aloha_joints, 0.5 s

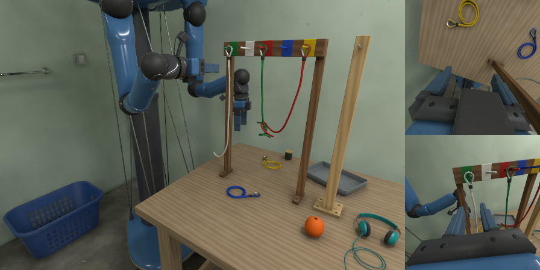R joints 18 2 124 92 -101 121, 425 -100 484, 15 98 -9, 99 -15 9, 36. L joints -8 -6 118 0 -110 22, 394 173 203, 4 0 -100, 24 -97 1, 94. Torso joints 803. Base. Camera 928 -754 547, -60 72 -35, 77 64 -1
[-0.138, -0.102, 2.053, -0.003, -1.915, 0.384, 1.00, 0.322, 0.035, 2.166, 1.601, -1.757, 2.110, 0.38, 0.803, 0.000, 0.000, 0.000]

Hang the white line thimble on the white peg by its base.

[-0.138, -0.102, 2.054, -0.002, -1.915, 0.384, 1.00, 0.262, 0.025, 2.190, 1.632, -1.656, 2.218, 0.38, 0.803, 0.000, 0.000, 0.000]
